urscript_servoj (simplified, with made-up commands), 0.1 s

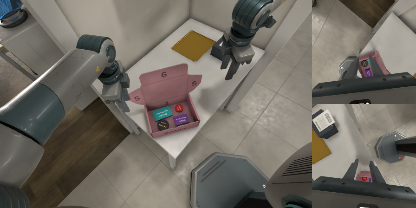R joints 116 31 -110 125 -76 77 26, 468 -129 1016, 1 -8 -100, -89 45 -5, 44. L joints 118 44 -118 104 -72 78 -71, 594 273 1028, -1 0 -100, 83 -56 -1, 40. Torso joints 692. Base. Camera 267 304 1539, 44 -21 -88, -58 -81 -10
right: servoj([2.0272, 0.5371, -1.9181, 2.1880, -1.3192, 1.3505, 0.4456])
right: rq_move(167)
left: servoj([2.0617, 0.7722, -2.0619, 1.8125, -1.2606, 1.3692, -1.2429])
left: rq_move(175)
set_torso([0.692])
set_base([0.000, 0.000, 0.0000])

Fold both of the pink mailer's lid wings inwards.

right: servoj([2.0032, 0.4248, -1.8441, 2.0445, -1.2355, 1.3358, 0.3627])
right: rq_move(174)
left: servoj([2.0600, 0.6655, -2.0618, 1.7055, -1.1891, 1.3990, -1.0657])
set_base([0.000, 0.000, -0.0002])
